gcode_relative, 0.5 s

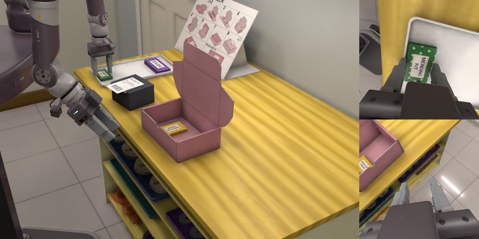R 362 -90 137, 65 2 -76, 3 -100 0, 44. L 158 529 28, -2 -1 -100, 82 58 -2, 52. Base. Camera 657 -1020 737, -10 86 -51, 99 11 -1

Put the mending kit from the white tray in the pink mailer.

T1 G91 G1 X0.4 Y0.3 Z-0.1
T2 G91 G1 X0.0 Y0.6 Z-0.1 A0.3 B0.2 C0.0 S49.1
